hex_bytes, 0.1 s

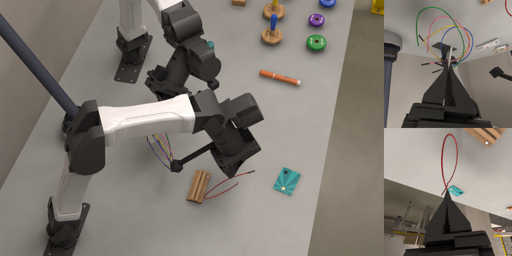R 45 1150 661, 37 93 -1, -37 16 92, 0. L -100 1098 792, -51 68 -53, 48 -29 -83, 2. Camera 1278, -3 82 57, 100 4 0

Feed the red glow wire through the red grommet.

8368287897B97E267FFFF800800800800800800FFF
